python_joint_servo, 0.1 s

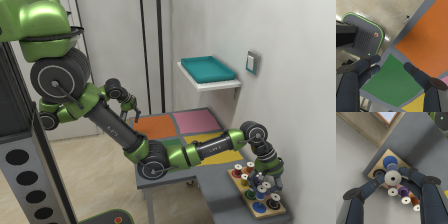R joints 17 27 81 -25 -77 -141, 637 -442 116, -1 1 -100, -54 84 1, 23, tips 0 -20 145, 12 21 146, -12 19 146. L joints -17 -27 144 -23 -84 -147, 329 190 132, 0 0 -100, 94 34 0, 46, tips 0 32 146, 12 -31 147, -12 -31 147. Torso joints 620. Base. Camera 106 -830 777, 34 80 -50, 91 -41 -3
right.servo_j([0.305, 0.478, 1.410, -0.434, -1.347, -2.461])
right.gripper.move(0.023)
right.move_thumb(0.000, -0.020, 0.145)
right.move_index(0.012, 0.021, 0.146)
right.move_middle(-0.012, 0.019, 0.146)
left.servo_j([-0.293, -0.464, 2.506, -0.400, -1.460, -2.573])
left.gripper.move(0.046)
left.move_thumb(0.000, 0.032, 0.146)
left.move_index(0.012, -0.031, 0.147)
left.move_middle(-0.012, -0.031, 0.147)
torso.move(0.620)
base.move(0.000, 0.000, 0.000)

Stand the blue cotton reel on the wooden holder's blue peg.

right.servo_j([0.314, 0.487, 1.371, -0.435, -1.310, -2.453])
right.gripper.move(0.008)
right.move_thumb(0.000, -0.013, 0.143)
right.move_index(0.012, 0.015, 0.144)
right.move_middle(-0.012, 0.012, 0.144)
left.gripper.move(0.047)
left.move_thumb(0.000, 0.033, 0.146)
left.move_index(0.012, -0.031, 0.146)
left.move_middle(-0.012, -0.031, 0.146)
